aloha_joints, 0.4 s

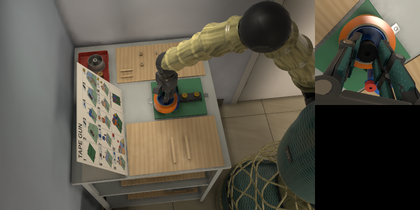R joints 143 -9 -22 122 41 -32 96, 611 -344 114, 1 0 -100, 56 -83 1, 30. Torso joints 662. Base. Camera 682 320 1286, -2 -46 -89, -100 7 -1
[2.501, -0.160, -0.384, 2.123, 0.719, -0.555, 1.680, 0.27, 0.662, 0.000, 0.000, 0.000]

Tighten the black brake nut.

[2.496, -0.167, -0.389, 2.124, 0.723, -0.562, 1.696, 0.39, 0.662, 0.000, 0.000, 0.000]
